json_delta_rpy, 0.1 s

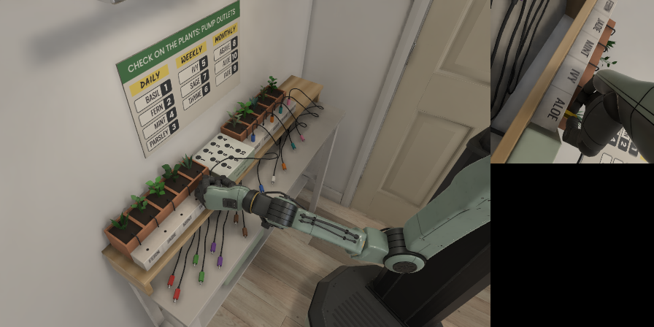R 466 -540 156, -17 -97 -15, 98 -18 5, 0, tips 22 42 129, 25 67 132, 8 54 76, -14 52 67. Base. Camera 733 48 884, -39 -57 -72, -83 56 0

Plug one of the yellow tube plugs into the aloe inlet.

{"arm": {"position": {"x": -0.2, "y": -0.4, "z": -4.4}}}
